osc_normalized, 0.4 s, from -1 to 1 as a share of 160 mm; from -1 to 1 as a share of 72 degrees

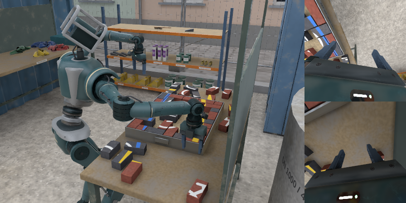R 261 -649 120, 0 1 -100, 41 -91 -1, 68. L 472 112 254, 0 0 -100, 0 100 0, 110. Base. Camera -469 -1368 811, 53 74 -41, 81 -58 0

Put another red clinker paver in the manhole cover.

[-0.372, -0.571, -0.026, -0.001, 0.004, -0.008, -0.23, 0.000, 0.000, 0.000, 0.000, 0.000, 0.000, -1.00, 0.000, 0.000, 0.000]
